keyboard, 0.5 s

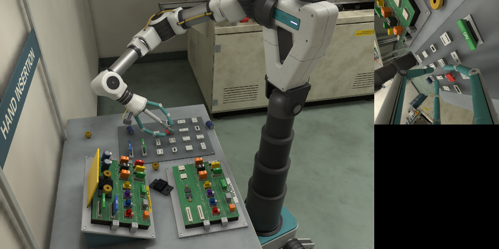R -78 830 1038, 68 73 4, -46 38 80, 36, tips 0 -15 200, 25 14 200, -25 15 200. Base. Camera 892, 0 61 79, 100 1 0

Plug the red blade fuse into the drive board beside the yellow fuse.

> a7 r2 w17 k15 q24 l5
